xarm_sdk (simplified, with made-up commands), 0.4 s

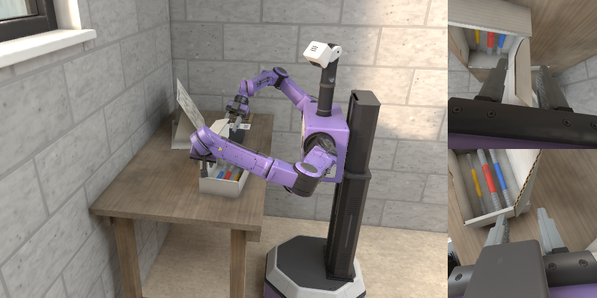R 461 13 174, 30 62 -73, 95 -28 16, 44. L 499 368 175, 16 -67 -73, 99 8 15, 44. Base. Camera 227 1554 801, 15 -89 -43, -99 -17 0
right.set_servo_cartesian([461.3, 13.0, 174.3, 167.9, -42.0, 81.5])
right.set_gripper_position(396)
left.set_servo_cartesian([499.4, 368.3, 175.3, 168.1, 41.9, 86.4])
left.set_gripper_position(398)
base.move(0.0, 0.0, 0.0)

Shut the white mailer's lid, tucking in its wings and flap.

right.set_servo_cartesian([502.1, 23.5, 138.2, 164.0, -40.9, 94.7])
left.set_servo_cartesian([536.8, 349.8, 139.1, 164.2, 41.0, 73.6])
